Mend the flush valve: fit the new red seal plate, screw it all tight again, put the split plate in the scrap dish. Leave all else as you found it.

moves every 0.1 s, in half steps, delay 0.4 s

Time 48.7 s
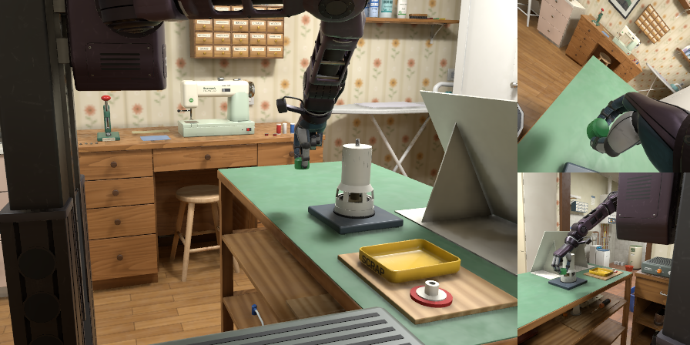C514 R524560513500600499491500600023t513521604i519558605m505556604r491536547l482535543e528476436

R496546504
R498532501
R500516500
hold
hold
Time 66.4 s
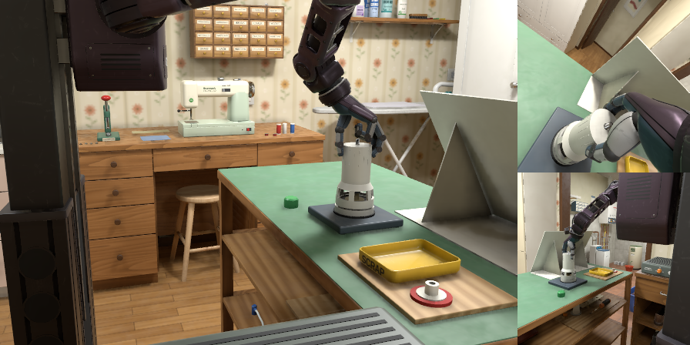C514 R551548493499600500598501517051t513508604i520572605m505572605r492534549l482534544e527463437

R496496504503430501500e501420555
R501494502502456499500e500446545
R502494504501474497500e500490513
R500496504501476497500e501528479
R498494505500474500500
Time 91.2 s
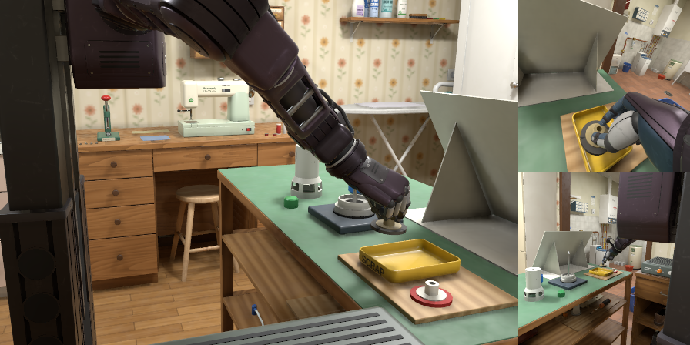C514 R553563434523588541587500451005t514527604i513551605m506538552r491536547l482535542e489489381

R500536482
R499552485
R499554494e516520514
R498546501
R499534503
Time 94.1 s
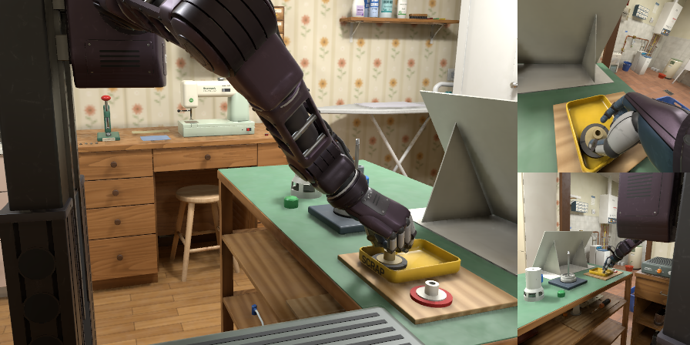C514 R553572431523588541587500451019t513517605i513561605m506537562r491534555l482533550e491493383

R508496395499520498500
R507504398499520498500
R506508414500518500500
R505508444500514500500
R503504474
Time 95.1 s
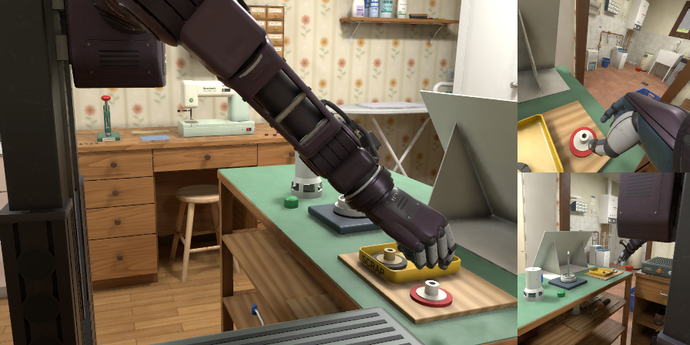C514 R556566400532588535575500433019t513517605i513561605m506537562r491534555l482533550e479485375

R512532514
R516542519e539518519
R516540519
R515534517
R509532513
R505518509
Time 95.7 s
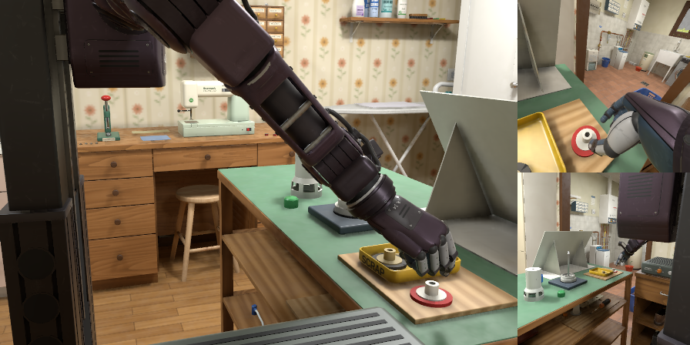C514 R558570401532588535575500433019t513517605i513561605m506537562r491534555l482533550e481487377

hold
R499500503
hold
hold
hold
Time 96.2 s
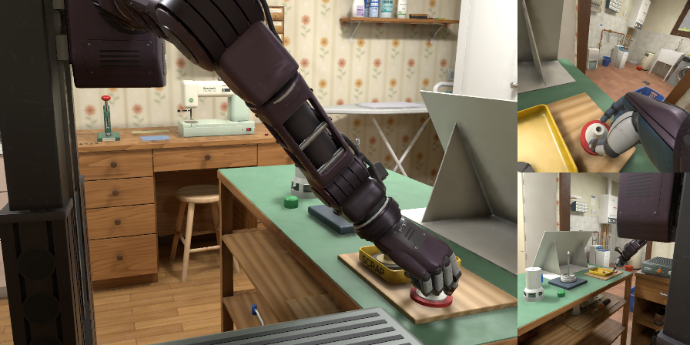C514 R561577404532588535575500433019t513517605i513561605m506537562r491534555l482533550e488492381

Rt500506500i500495500
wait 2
Rt500505500i500495500
Rt500504500i500495500
Rt499504500i500495500
Rt499505500i500495500
Rt500504499i500496499
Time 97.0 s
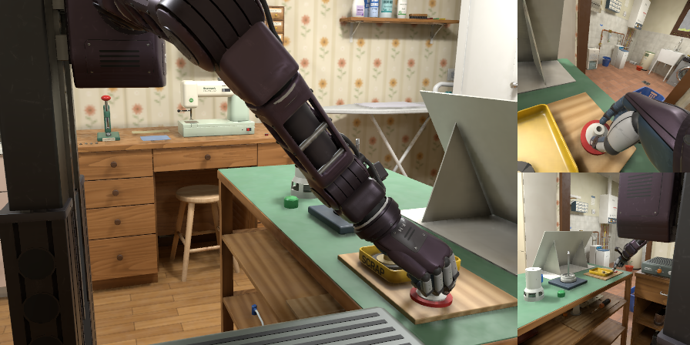C514 R560577404532588535575500433012t513522605i513557605m506537562r491534555l482533550e488492381

Rt501509497i501492497m500500498r500500498l501500498
Rt501512495i502488495m500500497
R499488503t501512496r500500498
R499468503501500502500t501512496i502488496m500500497r500500498l501500498
R500448504501498502500m500500497r500500498
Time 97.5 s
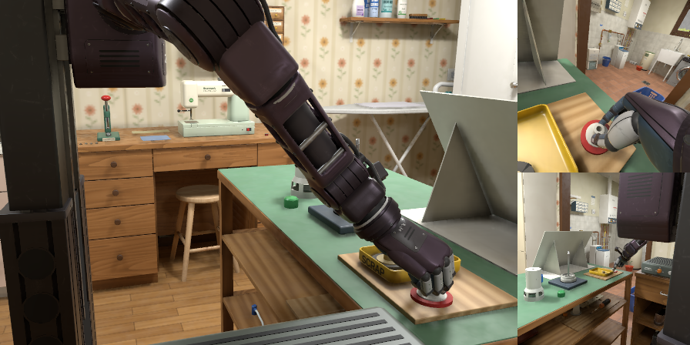C514 R560577404532588535575500433006t513526605i513553606m506537562r491534555l482533550e488492381

R498434510r500500498l500500498
R497426529500492500500
R495420556500486500500t502512497m500500497r500500498l500500498
R493420584500480500500
R490426601500476500500
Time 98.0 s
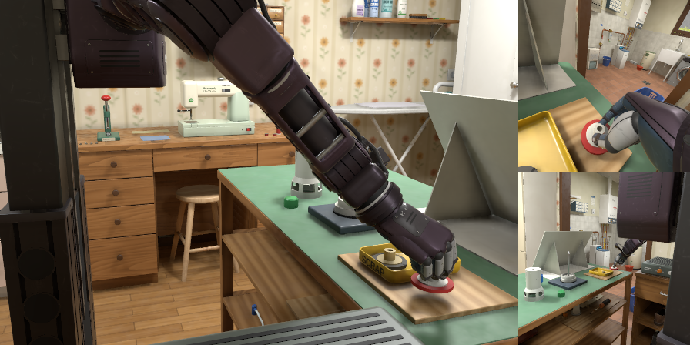C514 R561571405531588535575500434005t512527604i513551605m506537558r492534552l483533547e486489379

R491434612500472500500m500500498r500501498l500501498
R490442617500470500500
R490450622500468500500e541494520
R488454623500468500500e548492525
R488458623502468499500m500501499r500501499l500501499e555494533
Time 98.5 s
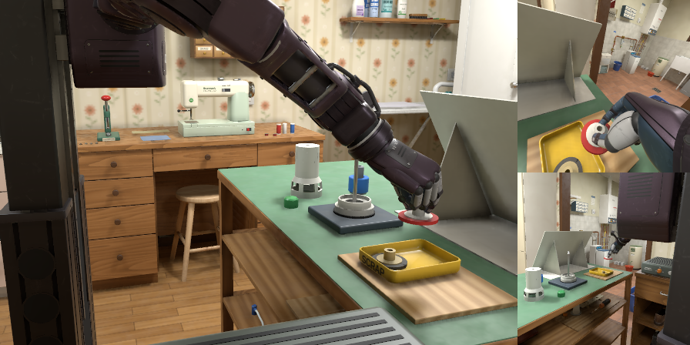C514 R559552422525588539584500445005t513527604i513552605m506537554r492534550l482533545e483484377

R487460625503470501500e559496537
R488464627501468502500e567496549
R489464629500468500500e571490556
R487470625500468500500e568488560
R488474623500470500500e566492570
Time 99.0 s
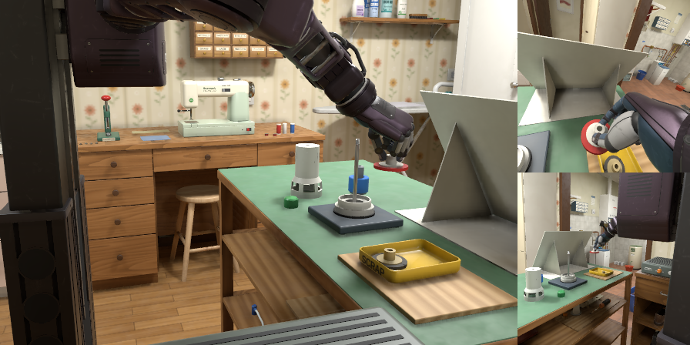C514 R555540452514588544595500469005t513527604i513552605m506538553r492535548l482535543e493483382

R489480611500472500500e557492563
R490488592502478499500e545494558
R493498562502484499500e527500536
R495498530
hold
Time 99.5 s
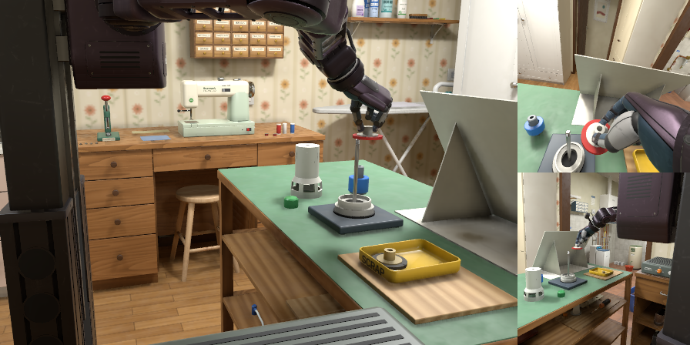C514 R552533482502589546600501495005t513527604i513552605m506538552r492536547l482535542e510481397

hold
hold
hold
hold
hold
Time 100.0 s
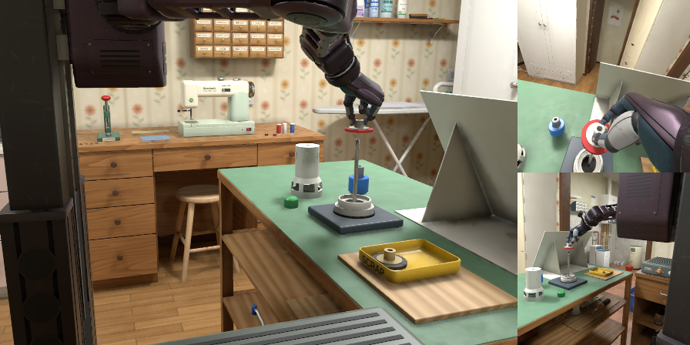C514 R551532492498588547600500504005t513527604i513552605m506538552r492536547l482535542e516480405

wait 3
R496510502t503512496
R495520503
R495524503
R496520502
R498516501
R499514503
R499508503
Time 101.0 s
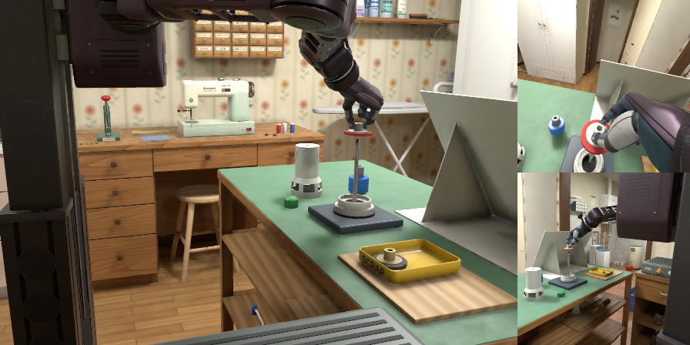C514 R551535492498588547600500504005t514527604i513552605m506538552r492536547l482535542e516481405

hold
hold
R496500502
hold
hold
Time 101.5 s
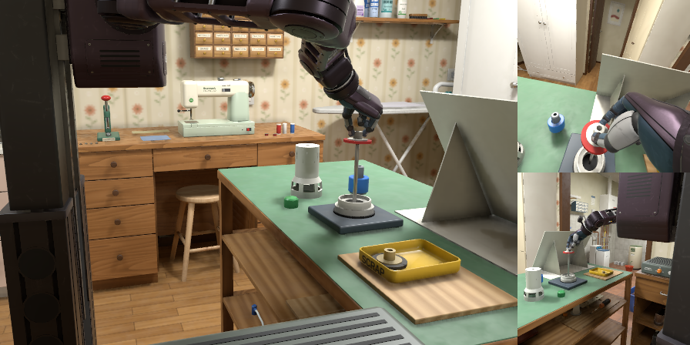C514 R551538492498588547600500504005t514527604i513552605m506538552r492536547l482535542e517484406

hold
hold
hold
hold
hold
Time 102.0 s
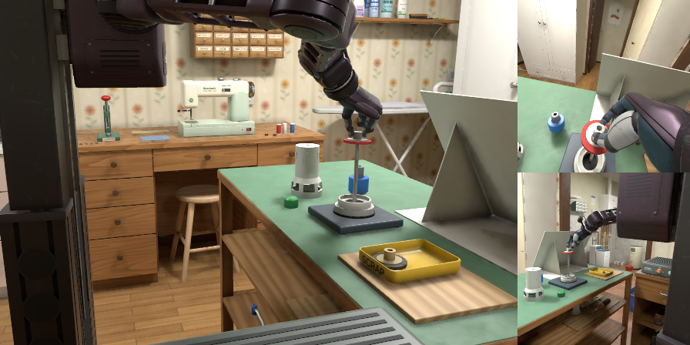C514 R551538492498588547600500504005t514527604i513552605m506538552r492536547l482535542e516484406

R496518502
R496538500
R496552500t500511496
R496556502e499530507
R496562502e500530509
R496570502
R496572502
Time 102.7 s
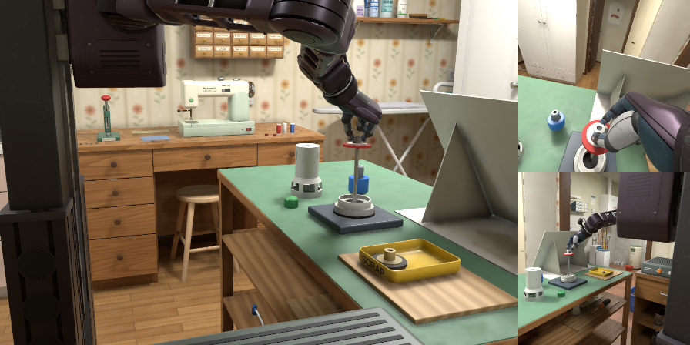C514 R551542492498588547600500504005t514527604i513552605m506538552r492536547l482535542e516486406

R498572501
R496560502
R496546502t503511497
R496532502
R496526502
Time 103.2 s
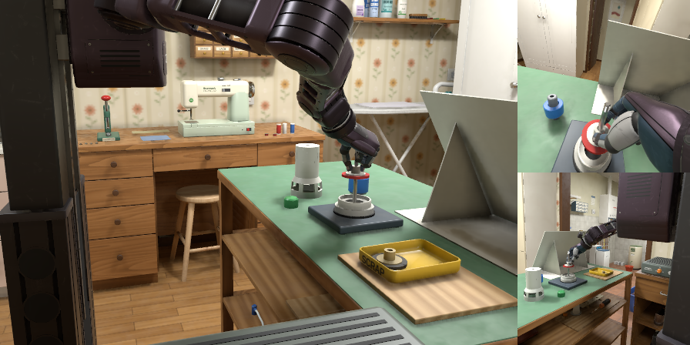C514 R551558492498588547600500504005t512527604i513552605m506538552r492536547l482535542e516495409

R496514502
hold
hold
Rt501508498i501491497
Rt500503499i500497499
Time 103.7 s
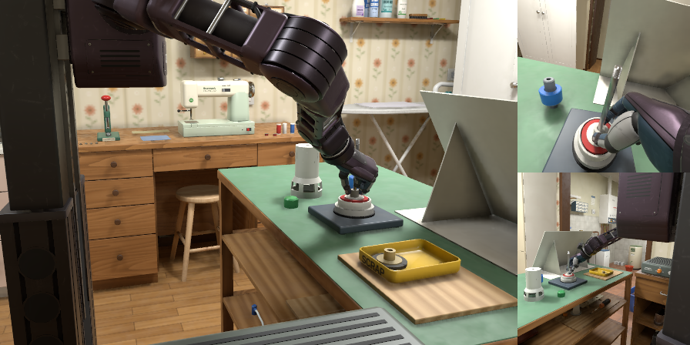C514 R551569492498588547600500504005t513527604i513552605m506538552r492536547l482535542e515503411

Rt500499500i500501500
Rt500497500i500503500
Rt500495500i500504500
Rt500489500i500510499m500499504r500500501l500499503
Ri500509500m500498506r500499505
Ri500506500m500499507r500500504l500498505
Rm499500505r500499502l500499502
Rm499500504r500498503l500500501
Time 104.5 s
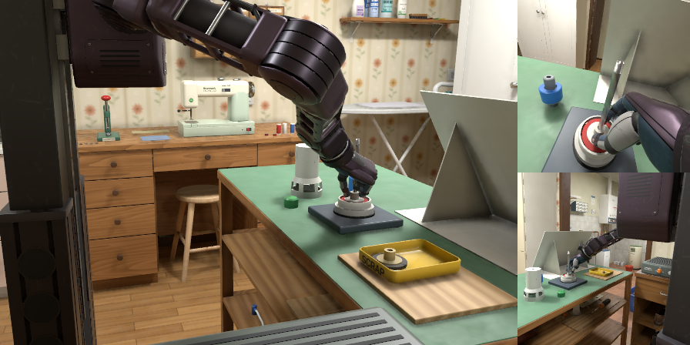C514 R550570492498588547600500504009t513525604i513556605m506538552r492536547l482535542e515503411

Rr500498503l501500501
Rm500500502
R499496498
R500480491r500501501l500500501e501480488
R499460480l500500501e499462476
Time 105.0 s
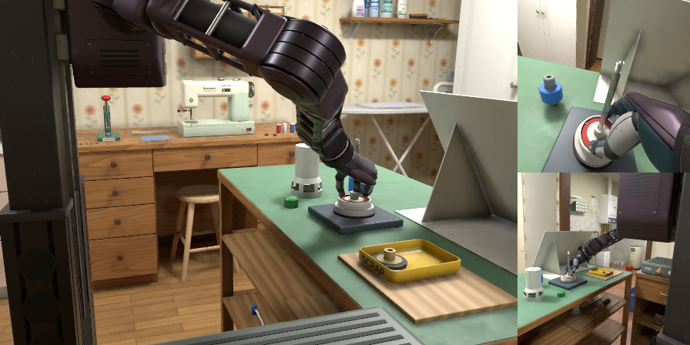C514 R550570492498588547600500504022t512515604i513564605m505536560r492534552l481533547e515503411

R501434470l500500501
R502416468497496499500r500500501l500500502
R506400481491486500500
R509394504486476498500
R514402536481466498500e527408522
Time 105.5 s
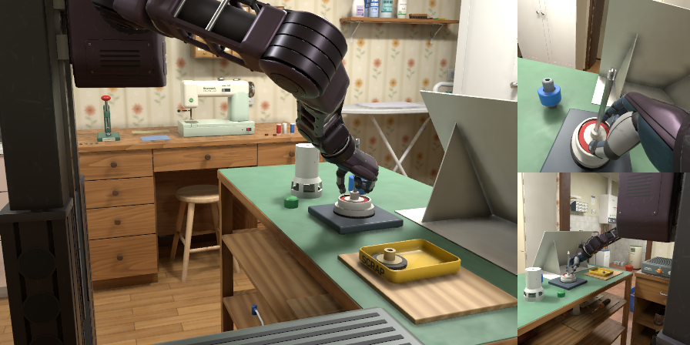C514 R551566490498588547600500504022t512515604i513564605m505536562r492534555l482533548e515500409

R515416562478458496500
R519436582474454493500
R519456591473452491500
R516476599474452488500
R514494603477452485500e533466615
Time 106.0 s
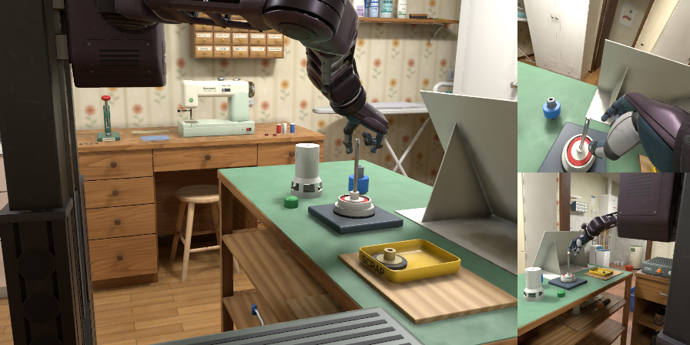C514 R552543488493592539598500518022t512515604i513564605m505536562r492534556l482533550e516482405

R514518607478452484500
R513538606480454483500
R509562589484462486500
R506578569488470486500
R503580541493482490500e501550555
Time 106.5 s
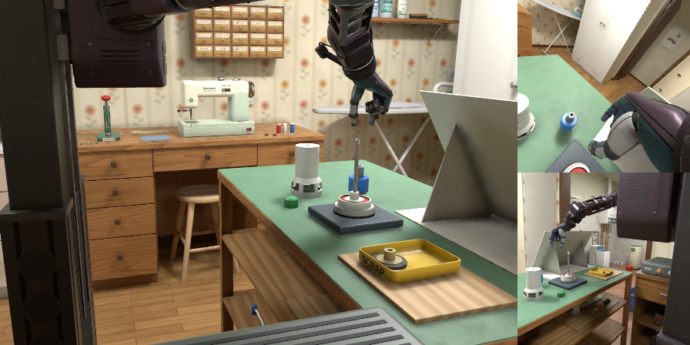C514 R557534509490598515583500555022t512515604i513564605m505536562r492534556l482533550e526468428

R500570522497490495500
R499544507e499538512
Re500524500
R497504499
hold
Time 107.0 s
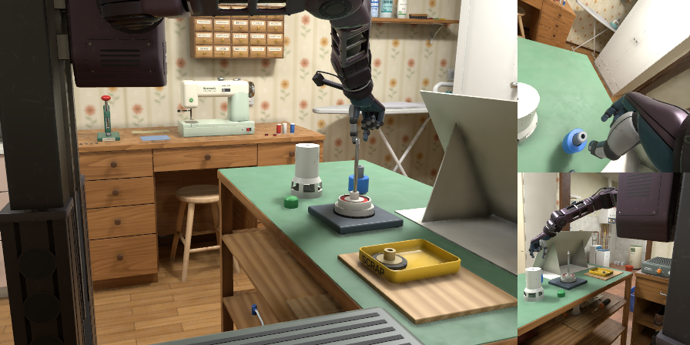C514 R560549529498600500563501577022t512515604i513564605m505536562r492534556l482533550e529475452

hold
hold
Rt500499501i500501501m500500501
Rt500494502i501507502m500501510
Rt500485501i504516501m499512529
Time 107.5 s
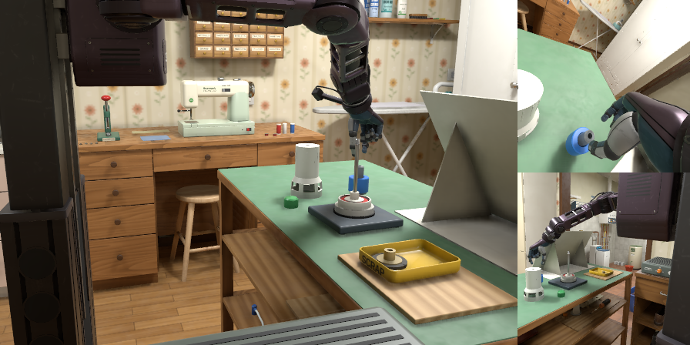C514 R560554529499600500562501578022t512515604i513564605m505536562r492534556l482533550e529480454

Rt500479499i505520499m499537540
Rt500480497i505518497m500549531
Rt500487498i504510498m501541515
Rm501523502
hold
hold
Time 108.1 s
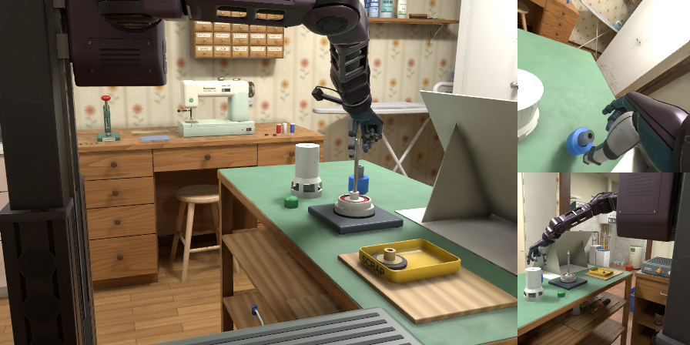C514 R560555529499600500562501578058t512498605i517583606m504556599r492534556l482533550e529480454

R499522498t500512501i500486501m500489499
R500544496501500497500t500516501
R498556496t500515501i500487500m500488500
R497550499t500512500i500490499m500487500e495552498
R496532502t500512500i500489500m500488500e496540500
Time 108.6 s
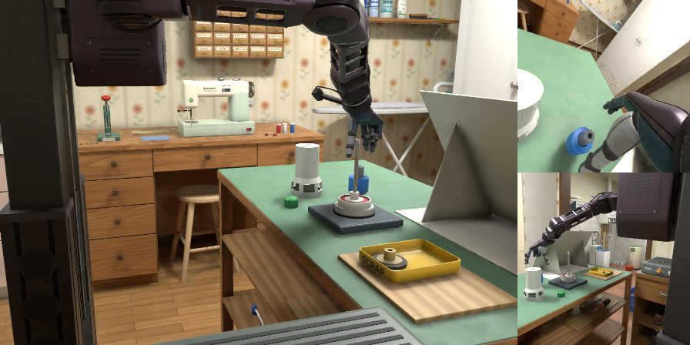C514 R560555529499600500562501578080t512490603i520589604m505589605r492534556l482533550e529480454

R498512501t500506500i500495500m500489500e497520495
Rt500505500i500495500m500495500
Rt500501500i500499500m501500500
Rt501506500i500496500m500499500r500500499l500500499
Rt500501500i500499500m500499500l500499500
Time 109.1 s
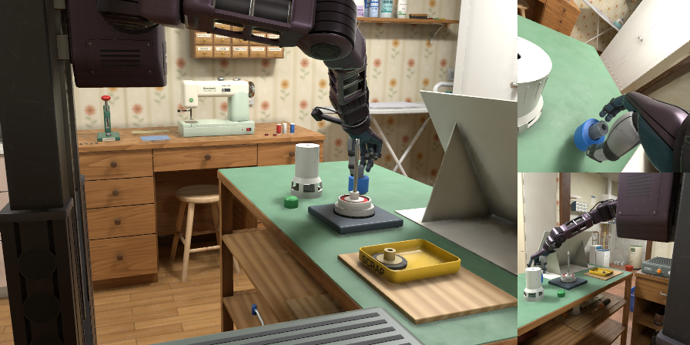C514 R560566529500600500562500578043t512512605i520567605m505568605r492534556l482533550e528490454

Rt500506499i500497499m500495499l500500499
Rt500499500i500501500m500499500r500500501l500500501
Ri500501500r500500501
Rt500503501i500497501m500496501
Rt500504500
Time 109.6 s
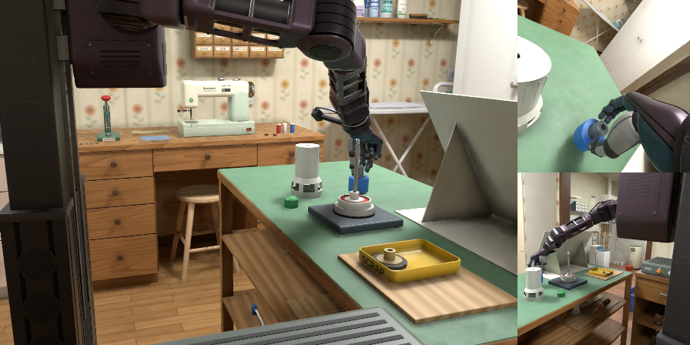C514 R560566529500600500562500578035t513516605i520563605m505564605r492534555l482533550e528490453

Rt500505500i500495500m500495500
Rt500506500i500494500m500494500l500500499
Rt500505500i500494500m500495500
Rt500505500i500495500m500495500
Rt500505500i500494500m500494500
Rt500500499i500494500m500499500
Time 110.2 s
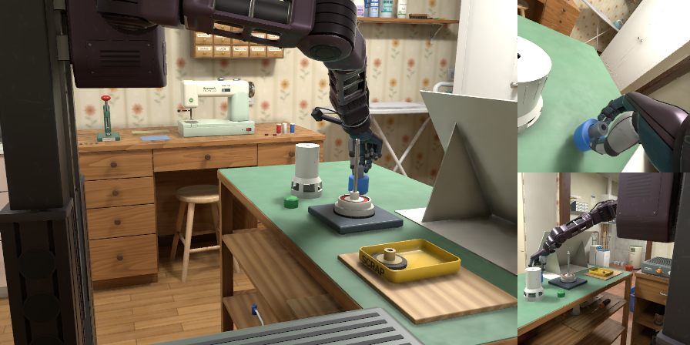C514 R560566529500600500562500578027t513520605i520560606m505559605r492534556l482533551e528490453

Rt500505499i500498499m500498499r500500499
Rt501512496i499497498m500496497r500500498l501500499
Rt501516495i499496498m500494497r500500497l501500498
Rt501512497m500495498
R496488502i499494498m500494498r500500497l501500498
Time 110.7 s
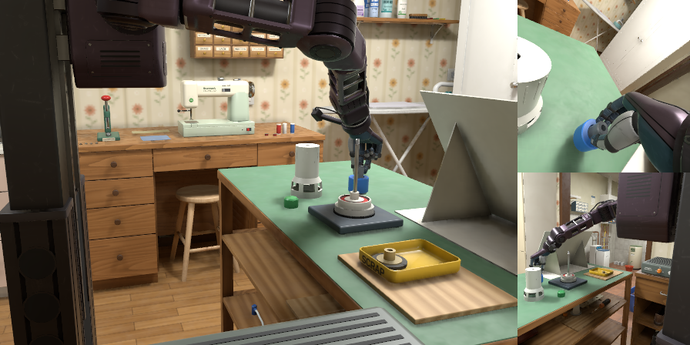C514 R560565529500600500562499578016t513524605i520553606m505553606r492534556l482533550e528490453

R496468502l500500498
R497442499498500501500t501511497r500500498
R496422493498502501500r500500498l500500498
R494408479500504500500t501513496r500500498
R488394463500506500500r500500498l500501498
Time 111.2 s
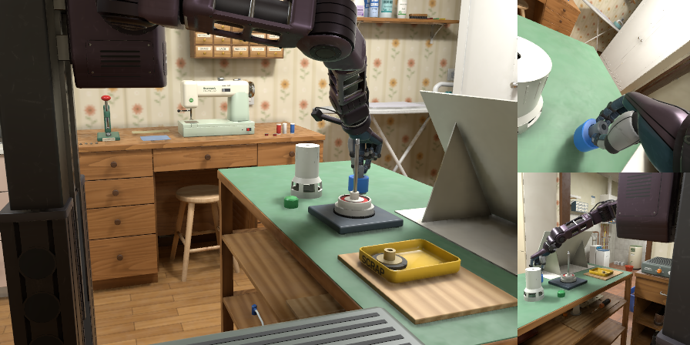C514 R560565529500600500562500578015t513526604i520553605m505553605r492534553l483533548e528490453

R485386447500508500500t501515495i499493498m499493497r499501498e495418433
R480388434499512503500e488416428
R477394424499514503500l500501499e480422420
R473402415498516501500i499492498r500501499e471432412
R473414411500516500500e465446408
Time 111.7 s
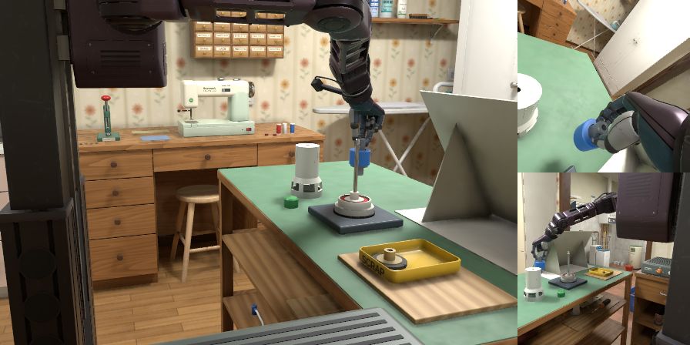C514 R559546525500600500564500577015t513526604i520553605m505553605r492533550l482533545e529478445

R474432412498514501500e462460412
R477460424499512503500e466476428
R482496442498510501500e477498449
R488514463498508501500
hold
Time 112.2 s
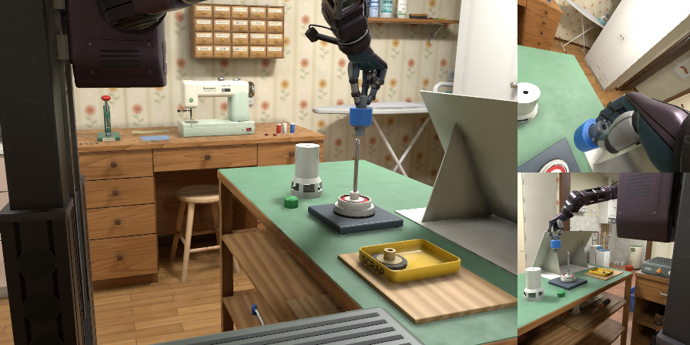C514 R554521506500600500573499569014t513526604i520553605m504552605r492535548l482535543e524461425

hold
hold
R496500502
hold
hold
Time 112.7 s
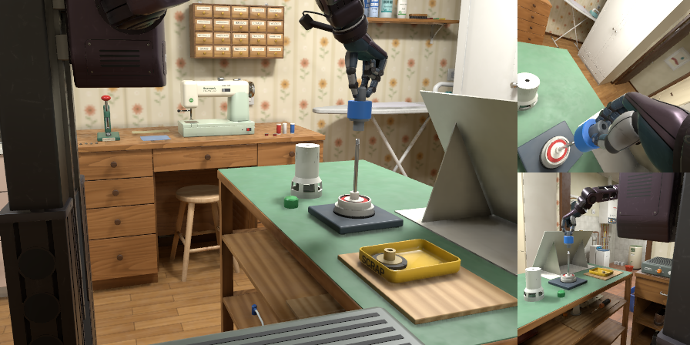C514 R551518493500600500578500563014t512526604i520553605m504552605r492535548l482535543e519459414

hold
R498510501
R496518502
R496522502
R497518504
R499516503t503514496i498491497r500501499
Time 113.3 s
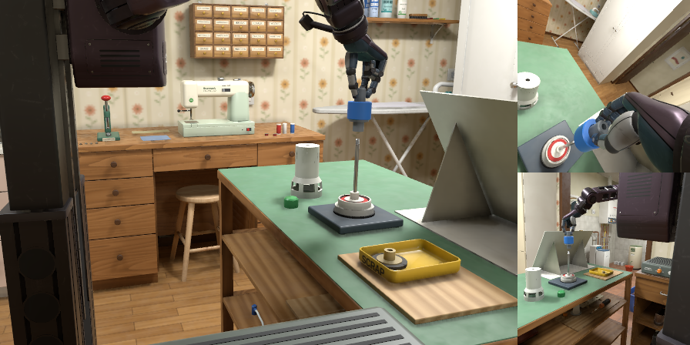C514 R551519493500600500578500563014t512526604i520553605m504552605r492535548l482535543e519459414

R498514501
R498510501
hold
hold
hold
